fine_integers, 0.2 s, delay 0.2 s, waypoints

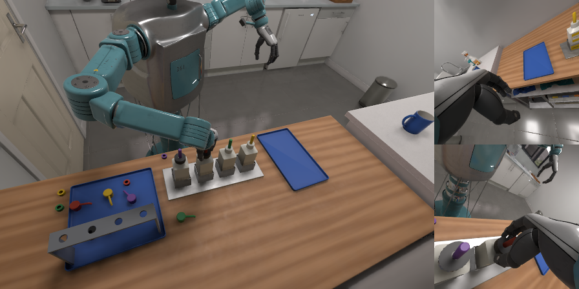R 472 -296 154, -1 0 -100, -14 99 0, 40, tips 15 19 125, 24 74 125, 7 74 126. L 402 238 278, 0 0 -100, -100 1 0, 46, tips 15 -16 124, 23 -77 125, 6 -77 126. Base. Camera 719 -676 710, -32 59 -75, 82 57 10
47239,-29631,15419,2216,-31260,14,3999,1517,1924,12451,2422,7404,12532,660,7443,12578,40171,23785,27827,22112,-22310,68,4553,1504,-1649,12436,2345,-7687,12533,621,-7718,12556,0,0,0

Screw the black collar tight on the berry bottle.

47125,-29589,15384,6144,-30748,49,2874,1516,2462,12450,2422,6963,12532,659,6805,12579,40199,23708,27795,22048,-22352,-12,4522,1520,-1623,12437,2441,-7643,12532,618,-7724,12552,5,5,1
